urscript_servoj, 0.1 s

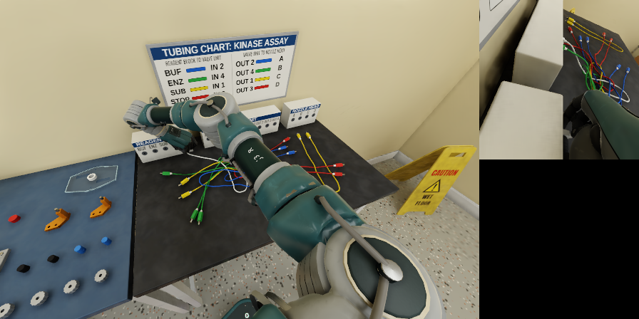R joints 91 16 -113 43 -95 101 -21, 666 -234 41, 20 -8 -98, -63 -78 -6, 0, tips 11 37 105, 18 59 109, 6 46 62, -10 43 56, -22 42 51. Torso joints 665. Base. Head -41 46. Camera 111 -53 538, 53 -45 -72, -65 -76 0
servoj([1.5841, 0.2772, -1.9778, 0.7516, -1.6667, 1.7680, -0.3720])
rq_move(254)
set_thumb([0.011, 0.037, 0.105])
set_index([0.018, 0.059, 0.109])
set_middle([0.006, 0.046, 0.062])
set_ring([-0.010, 0.043, 0.056])
set_little([-0.022, 0.042, 0.051])
set_torso([0.665])
set_base([0.000, 0.000, 0.0000])
set_head([-0.7073, 0.8043])

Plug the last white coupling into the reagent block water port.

servoj([1.5774, 0.2612, -1.9781, 0.7067, -1.6713, 1.7615, -0.3954])
rq_move(255)
set_thumb([0.021, 0.056, 0.093])
set_index([0.023, 0.039, 0.095])
set_middle([0.006, 0.046, 0.063])
set_ring([-0.010, 0.044, 0.056])
